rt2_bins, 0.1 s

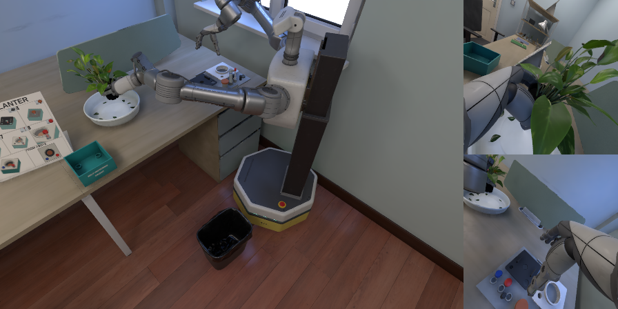R 498 -114 1008, 9 5 -99, 98 -15 8, 104, tips 9 -10 133, 25 112 135, 7 113 135, -11 113 131. L 891 235 916, 89 -16 -43, -18 -98 0, 73, tips 12 -9 134, 25 -102 137, 6 -93 135, -11 -47 60. Base. Camera -46 1094 1681, 21 -63 -75, -95 -33 1

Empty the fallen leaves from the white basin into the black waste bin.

0 128 128 128 128 128 128 0 128 128 128 128 128 128 128 128 128 128 128 128 111 134 130 128 128 121 112 128 128 128 128 128 128 128 128 128 128 128 128 128 128 128
